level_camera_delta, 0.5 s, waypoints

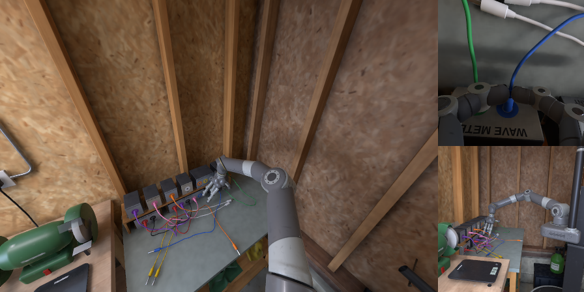R -3 806 758, -11 99 12, -80 -1 -61, 2, tips 0 -14 158, 30 110 168, 0 11 159, -30 109 168. Base. Camera 847, 0 49 87, 100 0 0

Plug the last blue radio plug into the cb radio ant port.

R501497498500500500519t500490499i500515488m500509501r500516488 B500500500
